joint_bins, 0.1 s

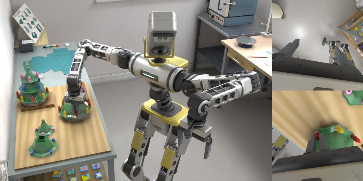R joints 89 86 -105 123 -99 77 6, 322 -359 889, 0 0 -100, 54 -84 0, 12. L joints -3 116 9 102 116 -91 15, 359 435 1105, 0 0 -100, 0 -100 0, 110. Torso joints 419. Base. Camera 1221 917 1942, -64 -58 -51, -67 74 0

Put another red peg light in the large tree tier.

127 128 127 128 127 127 128 0 128 128 128 128 128 128 128 255 128 128 128 128
